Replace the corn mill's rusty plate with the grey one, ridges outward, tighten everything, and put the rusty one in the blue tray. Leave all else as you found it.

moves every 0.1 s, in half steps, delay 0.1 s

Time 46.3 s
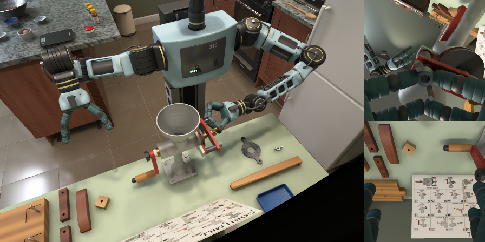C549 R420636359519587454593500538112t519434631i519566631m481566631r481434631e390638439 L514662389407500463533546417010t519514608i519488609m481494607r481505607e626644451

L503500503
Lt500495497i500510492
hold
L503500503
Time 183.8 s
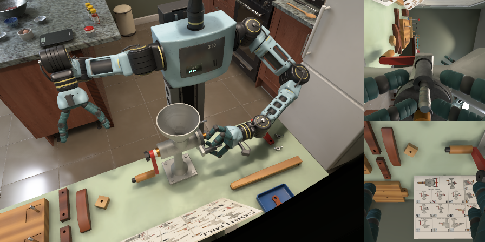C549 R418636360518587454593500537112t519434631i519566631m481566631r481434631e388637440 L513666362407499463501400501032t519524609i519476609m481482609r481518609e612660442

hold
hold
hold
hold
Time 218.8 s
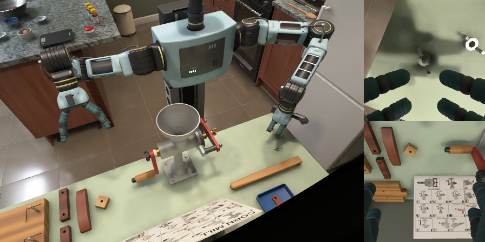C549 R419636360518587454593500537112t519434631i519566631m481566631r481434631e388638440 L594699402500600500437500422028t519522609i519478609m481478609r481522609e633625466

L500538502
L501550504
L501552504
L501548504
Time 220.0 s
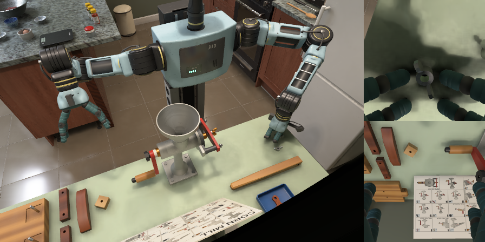C549 R419636360518587454593500537112t519434631i519566631m481566631r481434631e388638440 L594711403500600500437500422028t519522609i519478609m481478609r481522609e632630463

Lt500495500i500505500m500505500r500495500
Lt500495500i500505500m500505500r500495500
Lt500495500i500505500m500505500r500495500
Lt500501500i500500499m500505500r500495500
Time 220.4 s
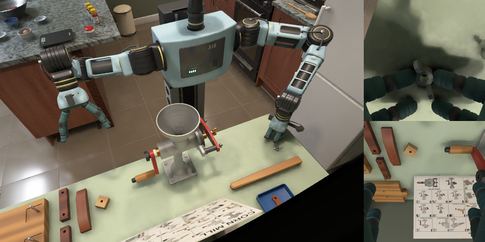C549 R419636360518587454593500537112t519434631i519566631m481566631r481434631e388638440 L594711403500600500437500422015t519515609i519484609m481485609r481516609e632630463

Li500500499m500505500r500495500
Lm500505500r500495500
Lm500505500r500495500
Lm500505500r500495500
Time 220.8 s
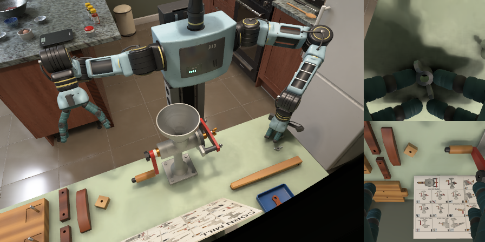C549 R419636360518587454593500537112t519434631i519566631m481566631r481434631e388638440 L594711403500600500437500422014t519515609i519485609m481491609r481509609e632630464

Lt500498499i500502499m500501499r500499499
Lt500496497i500506496m500503496r500496496
Lt500494496i500509494m500507493r500493493
Li500509494
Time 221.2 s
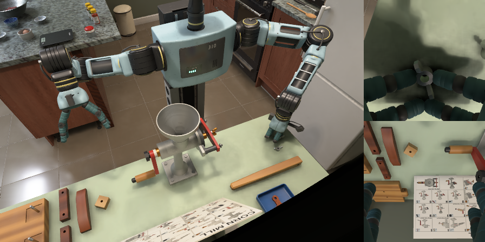C549 R419636360518587454593500537112t519434631i519566631m481566631r481434631e388638440 L594711403500600500437500422012t519514608i519486609m481494608r481507609e632630464

Lt500494497i500509495m500507495r500493495
hold
hold
Lt500495497
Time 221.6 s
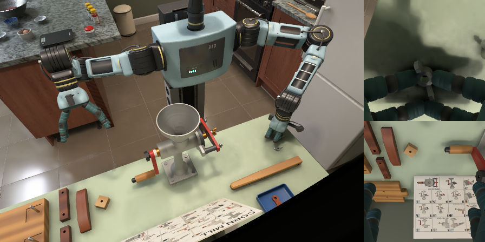C549 R419636360518587454593500537112t519434631i519566631m481566631r481434631e388638440 L594711403500600500437500422010t519513608i519487608m481495607r481506607e632630463

hold
L500494502
L500486502
L500468502e503480505
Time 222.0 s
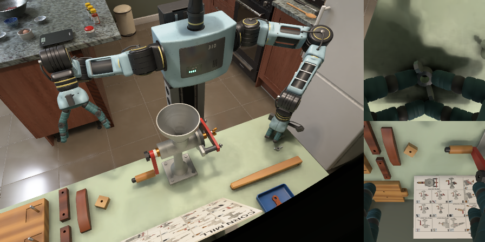C549 R419636360518587454593500537112t519434631i519566631m481566631r481434631e388638440 L594711403500600500437500422010t519513608i519487608m481495607r481506607e632630464

L498442501500500502500e503476511
L487418501498498510500e505474522
L468404503492496523500e506476534
L440402502486492542500
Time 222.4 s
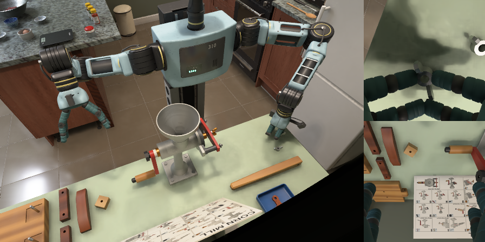C549 R419636360518587454593500537112t519434631i519566631m481566631r481434631e388637440 L593704403499600499437499422010t519513608i519487608m481495607r481506607e633627465

L409408502478490563500
L384414502474486580500
L368416501471486592500
L362418501472486598500
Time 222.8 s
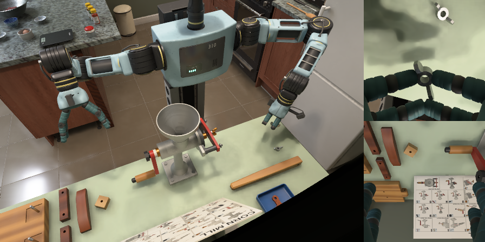C549 R418636360518587454593500537112t519434631i519566631m481566631r481434631e388637441 L581689402473596489444475421010t519513608i519487608m481495607r481506607e634625473

L358420498471486602500
L357424496473488602500
L353430493474490599500
L352440488473492594500
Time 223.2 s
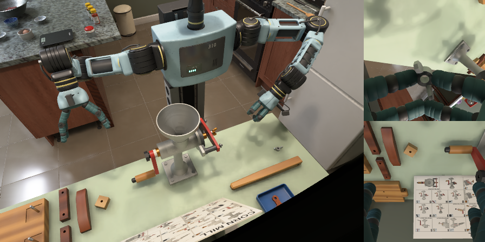C549 R419636360518587454593500537112t519434631i519566631m481566631r481434631e388637440 L558676402431568474471442424010t519513608i519487608m481495607r481506607e634628481

L350452484472494588500
L351462480473494578500
L360472476476494566500
L380478477481496551500
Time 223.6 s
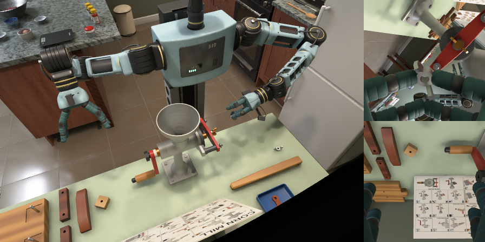C549 R419636360518587454593500537112t519434631i519566631m481566631r481434631e388637440 L534667399409525466504426433010t519513608i519487608m481495607r481506607e633639475

L410486480488496534500
L439492487
L467496494
L486498499499498504500
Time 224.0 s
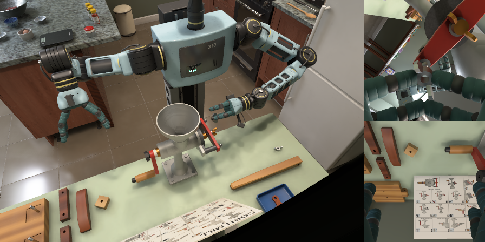C549 R418636360518587454593500537112t519434631i519566631m481566631r481434631e388637440 L517664396407502464522423440010t519513608i519487608m481495607r481506607e626655466

hold
hold
hold
L498500501
